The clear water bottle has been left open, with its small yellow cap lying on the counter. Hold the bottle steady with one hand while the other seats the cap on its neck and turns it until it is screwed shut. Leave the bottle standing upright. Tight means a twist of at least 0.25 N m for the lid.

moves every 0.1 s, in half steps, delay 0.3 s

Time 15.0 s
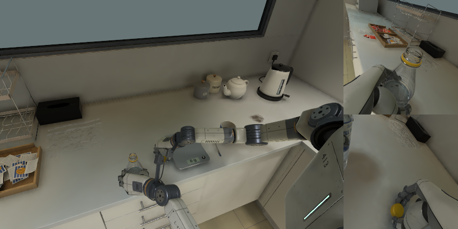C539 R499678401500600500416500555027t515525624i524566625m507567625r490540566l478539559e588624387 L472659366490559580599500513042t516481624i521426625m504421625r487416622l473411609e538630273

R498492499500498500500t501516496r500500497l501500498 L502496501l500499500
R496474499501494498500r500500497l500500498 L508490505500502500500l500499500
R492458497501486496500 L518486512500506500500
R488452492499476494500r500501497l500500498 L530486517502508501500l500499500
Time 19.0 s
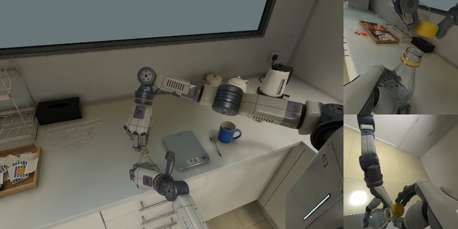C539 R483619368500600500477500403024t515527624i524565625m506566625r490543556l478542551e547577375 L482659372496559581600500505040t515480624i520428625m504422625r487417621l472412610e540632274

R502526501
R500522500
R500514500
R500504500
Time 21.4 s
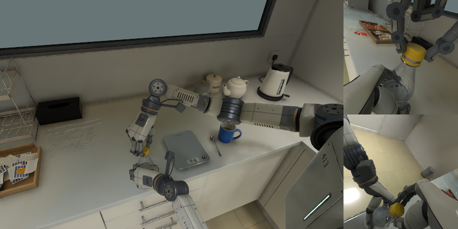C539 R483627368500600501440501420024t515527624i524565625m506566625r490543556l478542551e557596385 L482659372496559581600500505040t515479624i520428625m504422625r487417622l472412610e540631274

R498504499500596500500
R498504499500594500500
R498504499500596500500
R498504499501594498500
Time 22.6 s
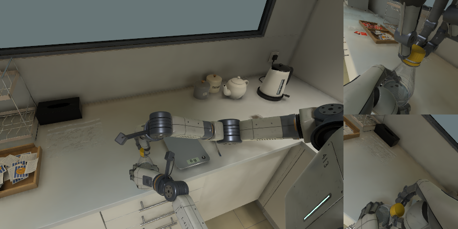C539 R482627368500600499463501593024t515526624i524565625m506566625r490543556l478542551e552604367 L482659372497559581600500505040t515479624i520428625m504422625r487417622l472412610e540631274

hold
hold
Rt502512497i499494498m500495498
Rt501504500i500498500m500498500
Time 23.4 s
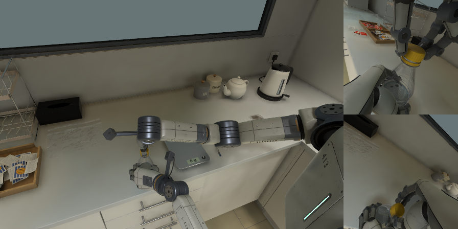C539 R483627368500600500485500599025t515526624i524565625m506566625r490543556l478542551e549601362 L482659372497559581600499505040t515479624i521428625m504422625r487417621l472412610e540631274

Rt500496500i500506500m500506500r500498506l501498505
Rt500499500m500502500r500498505l500498504
R500498500500494500500r500498507l501498504
R500498500500468500500l501499505e512504537
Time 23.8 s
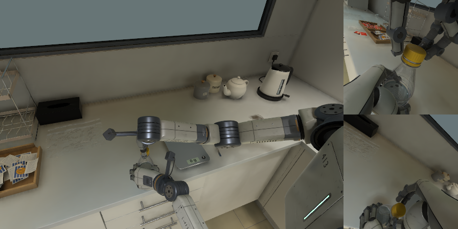C539 R482628368500600500485500599035t515521624i524571625m506572625r490543556l478542551e549601362 L483659372496559581600500505039t515479624i521428625m504422625r487417621l472412610e540632274

R502500501499442497500r500500504l501500504 Lt502471491r501506499
R503502502498420499500r500500502
R503502499499406502500e549516582
R503500499500400500500r500500501l500500501
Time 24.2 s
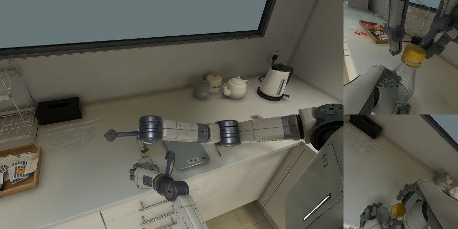C539 R482627368500600500475500597039t515520624i524574625m506574625r490540564l479539556e550601365 L483659372496559581600500505039t515479624i521428625m504422625r487417621l472412610e540631274

R503500499498400499500
R501500498497402501500
R502498501499400502500
R501498503499402502500
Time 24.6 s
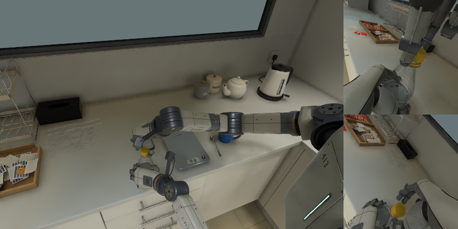C539 R483628368501600501420500560039t515520624i524574625m506574625r490540566l479539559e559605381 L483659372496559581600500505039t515480623i521428625m504422625r487417621l472412610e540631274

R498498503497400501500
R498498503497400501500
R496498502498402503500
R497498501499410502500
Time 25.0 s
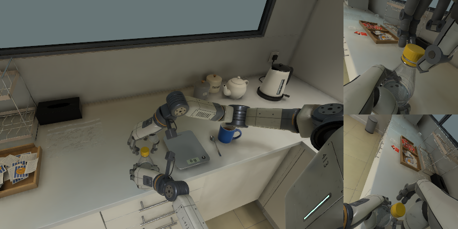C539 R483628368501600501401501490039t515520624i524574625m506574625r490540566l479539560e566604390 L483659372496559581600500505039t515480623i521428625m504422625r487417621l472412610e540631274

R498498499499420502500 Lt503470492m500511497
R499500497499434502500
R500500500500454500500
R499500502502466501500
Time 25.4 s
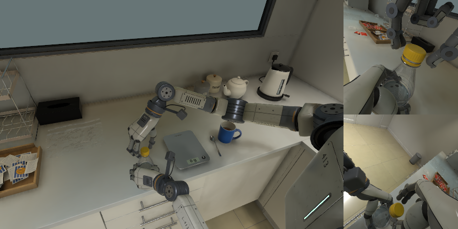C539 R483628369500600501432501426039t515520624i524574625m506574625r490540566l479539560e560596388 L483659372496559581600500505039t515480623i521428625m504422625r487417621l472412610e540631274

R499500502502470501500
R499500502502474501500
R502500501500486500500
R503500499501496498500
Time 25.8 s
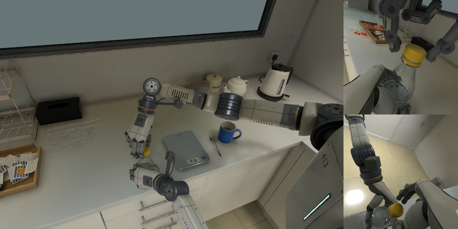C539 R482627368500600500466500406039t515520624i524574625m506574625r490540566l479539560e551587380 L482659372496559581600500505040t515480624i521428625m504422625r487418621l472412610e540631274

hold
hold
Rt500504500i500496500m500496500
R499502502
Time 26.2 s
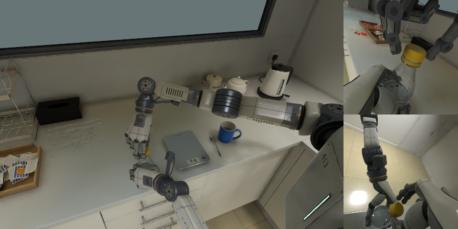C539 R483627368500600500478500403039t515520624i524574625m506574625r490540566l479539560e547580374 L482659372496559581600500505039t515480624i521428625m504422625r487418621l472412610e540631274

Rt500504500i500496500m500496500
R500500500t500504500i500496500m500496500
Ri500496500m500496500
Rt500498500i500496500m500496500
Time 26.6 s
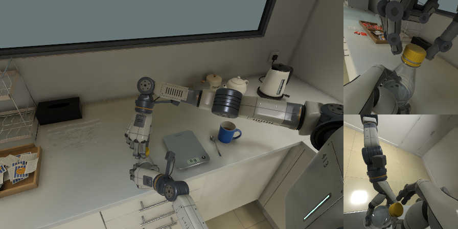C539 R482628368500600500477500403034t515523624i524571625m506571625r490540566l479539560e547579373 L483659372496559581600500505039t515480624i521428625m504422625r487418621l472412610e540631274

R500500500i500499500m500496500
Rt500498500i500501500m500496500
Rm500496500
Rm500498500
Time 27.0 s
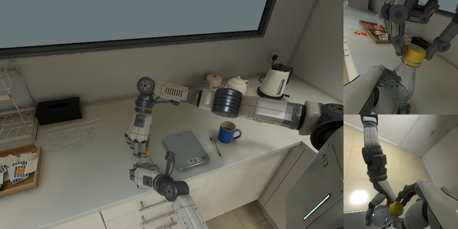C539 R482628368500600500477500403028t515524624i524567625m506566625r490540566l479539560e546579373 L482659372496559581600500505039t515480624i521428625m504422625r487418621l472412610e540631274

Rt501511498i499495499m500497498r500500499l500500499
Rt501517496i499492498m500494497r500500497l501500497
hold
Rt501516496i499492498m500492497r500500497
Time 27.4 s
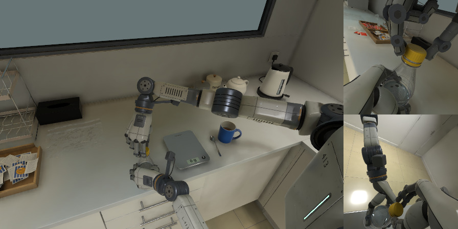C539 R482628368500600500477500403029t515522624i524568625m506563625r490540566l479539560e546579373 L483659372496559581600500505040t515480624i521428625m504422625r487418621l472412610e540631274

Rt502518495i499490498m500490496r500500497l501500497
Rt502522494i498489497m500489496
Rr500500497
R500500500t503523493i498489497m499489496r500500497l500500498
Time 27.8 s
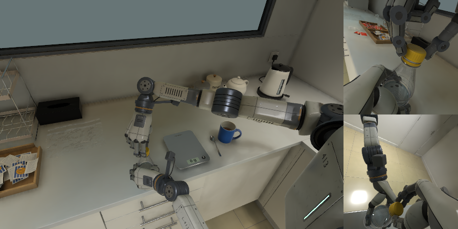C539 R482628368500600500477500403024t515526624i524566625m506563625r490540564l479539557e547579373 L483659372496559581600500505039t515480624i521428625m504422625r487418621l472412610e540632274

R500502500500502500500l500500498
R500502500500514500500i499488497r500501497
R502502501500528500500l500501498
R502504501500542500500t503524492i498487496m500489495
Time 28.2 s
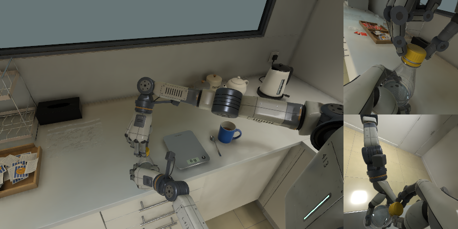C539 R482628368500600500477500403023t515526624i523566625m506563625r490540560l480539555e546579373 L483659372496559581600500505040t515480624i521428625m504422625r487418621l472412610e540632274

R501504498500552500500t504527490i498486495m500487494r499501499e550552552
R503504499500558500500t504532488i497484494m500485493l500501499 Lt504470491
R503504499498572499500r499501499
R503504499498586499500t505532488r500501499
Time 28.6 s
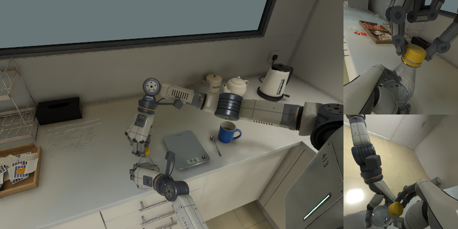C539 R482628369500600501459500409023t515526624i524565625m506562625r491541557l479540552e553589382 L483659372496559581600500505039t515480624i521428625m504422625r487418621l472412610e540631274

R503506499501594498500r500502499l500501500
R501506498501596498500
R501506498500588500500
R501506498500574500500
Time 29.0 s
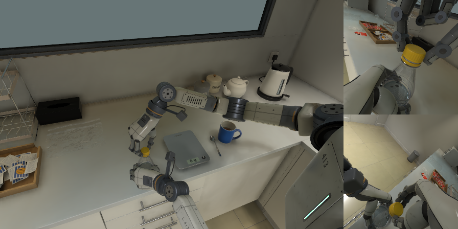C539 R483628369500600501418500442022t514526624i523565625m507562624r490542556l478541551e564598391 L483659372496559581600500505039t515480624i521429625m504422625r487418621l472412610e540632274

R501504498500560500500
R501504498501550498500
R501506498499542497500
R499506497499542497500
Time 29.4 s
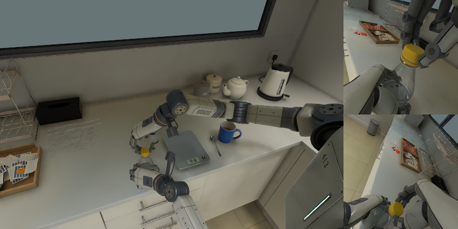C539 R483628369500600501400500502022t514526624i523565625m507562624r490543556l478542551e567602392 L483659372496559581600500505039t516480624i521429625m504422625r487418621l472412610e540632274

R499504497501542498500
R501504498501542498500t509532487
R501504498501534498500
R501504498501524498500
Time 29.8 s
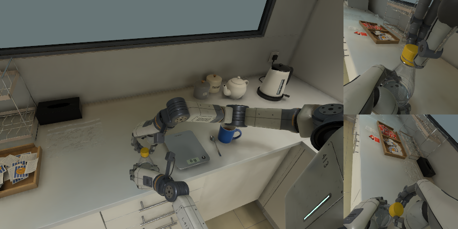C539 R483628369500600500407500536022t512526624i523565625m507562625r490543556l478542551e564603388 L483659372496559581600500505039t516480623i521429625m504422625r487418621l472412610e540632274

R500504500501518498500t513532488i498485495m498483493
R500500500500496500500 L500498500500500500500
hold
hold
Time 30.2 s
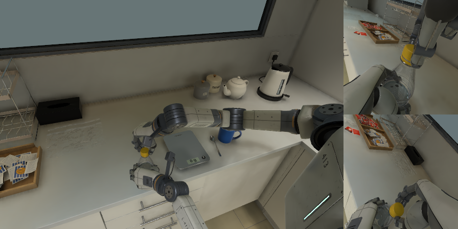C539 R483628369499600500417499556022t510527623i524564625m507563625r490543556l478542551e561603384 L483659372497559581600500504039t515479623i521429625m504422625r487418621l472412610e540632273

Rt512532487i497484494m501486493
hold
R500500500500504500500
R500500500500514500500
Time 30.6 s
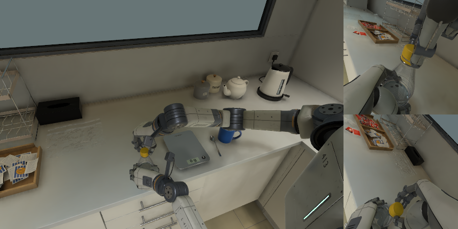C539 R483628369499600500417499556021t512527624i525565625m504561625r490543556l478542551e561603385 L483659372497559581600500504039t516479623i521429625m504422625r487418621l472412610e540631273

R498502499500524500500
R499502497500528500500t513532487i495483494
R500502500500526500500
R498500499500516500500 L502500501
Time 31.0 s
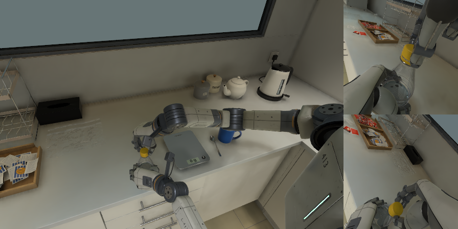C539 R483628369499600500419499559021t513527624i526565625m506561625r490543556l478542551e561603384 L483658372497558581600500504039t516479623i521428625m504422625r487418621l472412610e540631273

hold
hold
R498502499500514500500
R498502499500524500500t514532487
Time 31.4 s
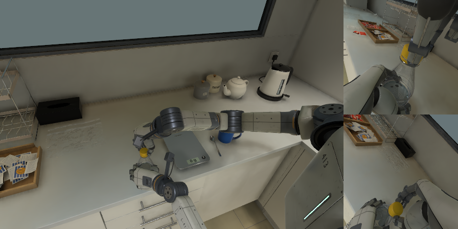C539 R483628369499600500430499571021t513527624i523565625m507561624r490543556l478542551e558603381 L482658372498558581600499503039t516479623i521428625m504422625r487418621l472412610e540631273

R500502500500520500500
hold
hold
Rt515532487
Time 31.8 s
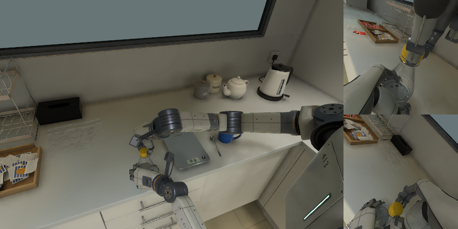C539 R483628369499600500434499575021t512527624i523565625m507561624r490543556l478542551e557603379 L482658372498558581600499503039t516479623i521428625m504422625r487418621l472412610e540631273

R498500499t512524492i498487496m499490496 Lt502478495i499511498m500509498r501504500
Rt504509498i499495499m499496499 Lt501492499i500504500m500503500r500501500
R500498500t500499500i500501500m500501500 Lt500501500i500499500m500499500r500499500
R500498500t500497500i500503500m500503500e498492503 Lt500503500i500497500m500497500r500497500l500497499
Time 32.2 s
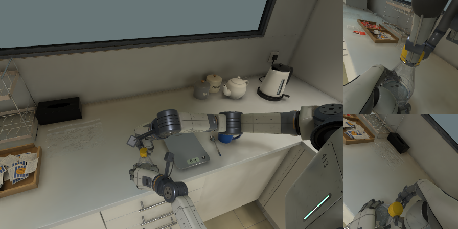C539 R483628369499600500438499579021t512527624i523565625m507561624r490543556l478542551e557603378 L482658372498558581600499503039t516479623i521428625m504422625r487418621l472412610e539631273

Rt502495500i500505500m501505500e497488508 Lt500504500i500495500m500495500r500495500l500495498
R500496500t504485500i500518500m500517500r500498503l501498502 Lt500517500i500481500m500483499r500486500l500489496
R500494500t504481500m500521500l501497503e498488506 L500502500t500528500i500467498m500476500r500479500l499486494
R500484500t502488500i500512500m500520499r500498507l500499504e496480509 Lt500522500i500473499m500479500r500483500
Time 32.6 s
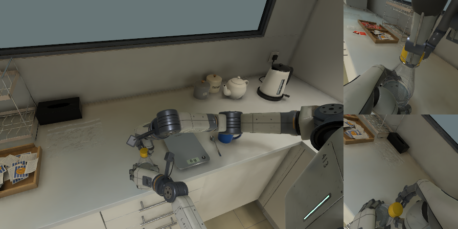C539 R483628369499600500439500579025t511525624i523567625m506563625r490543556l478542551e556602379 L482658372497558581600499503044t515483624i521426625m504421625r487416621l472412610e540631273

R502476504t501496500m500509500r500500504l500499503e497478512 Lt500515498i500489499m500488500r500491500
R510466507501500503500m500501500r500500503l500500502e503478521 Li500499500r500497500l500496498
R517460511502500508500r500500502l500500502
R526458515503500517500r500500502
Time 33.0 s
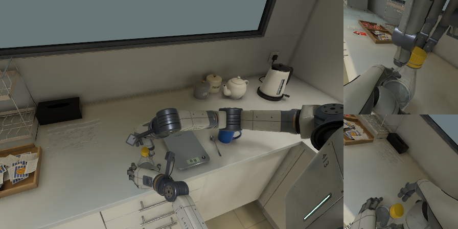C539 R483626369499600500439499579060t515508624i523584625m507583625r490541560l479539554e556599380 L483658372497559581600500504096t515507624i521395624m504398625r487396621l472399604e540631273

R535460520503500521500r500500502l500500502
R540466524503500521500r500500502
R540472524504500519500l501500502 L501500496
R535480520503500517500 L503498478
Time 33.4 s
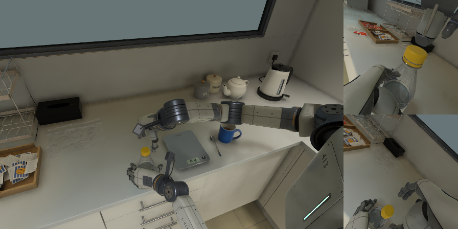C539 R485619370494600501439496579061t515509624i523584625m507585625r490541563l478539556e558597386 L483659372497559581600500504096t515512623i521395624m504394625r487393621l472396602e540632273

R530484517503500514500r500499501 L502498456
R525490514502500511500l500500501 L501494429
R518492509502500508500 L502490413
R509496504499500504500 L503484416e498494412
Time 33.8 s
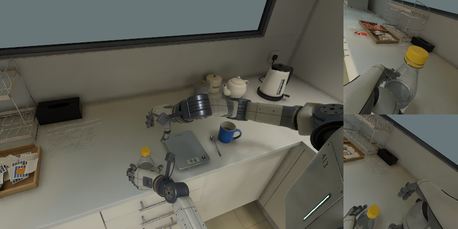C539 R494611376477597504441483579061t515509624i523584625m507584625r490541565l479539559e567599394 L483658370497559581600500504096t515512623i521394624m504394625r487393621l472396602e540632271

L503480423
L502480442
L501482458
L500488478
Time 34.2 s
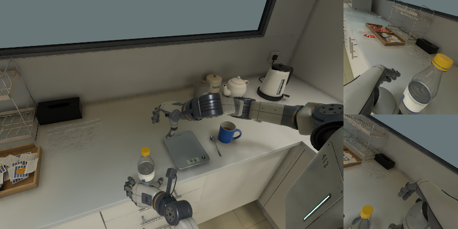C539 R498609378470595505442478579061t515509624i523584625m507584625r490540566l478539560e572600397 L483656353496559581600500505096t515512623i521394624m504394625r487393621l472396602e541633255

L500496493
hold
hold
hold
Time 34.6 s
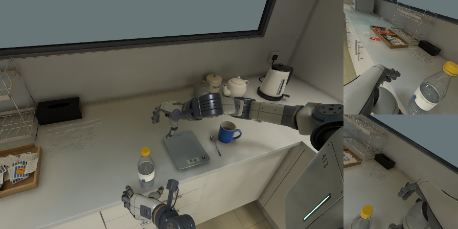C539 R498609378470595505442478579061t515509624i523584625m507584625r490540566l478539560e572600397 L484652343496559581600500504096t515512623i521394624m504394625r487393621l472396602e541631245

hold
hold
hold
hold
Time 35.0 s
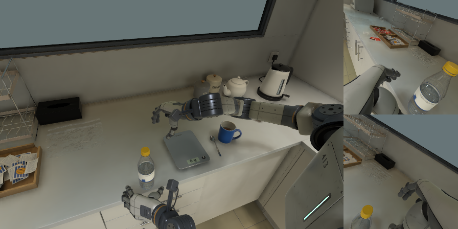C539 R498609378470595505442478579061t515509624i523584625m507584625r490540566l478539560e572600397 L484652343497559581600500504096t515512623i521394624m504394625r487393621l472396602e541631245

hold
hold
hold
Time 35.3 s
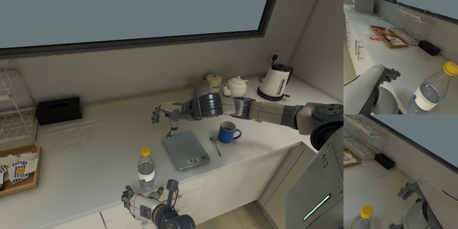C539 R498609378470595505442478579061t515509624i523584625m507584625r490540566l478539560e572600397 L484652343497559581600500504096t515512623i521394624m504394625r487393621l472396602e541631245

hold
hold
hold
hold
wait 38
done
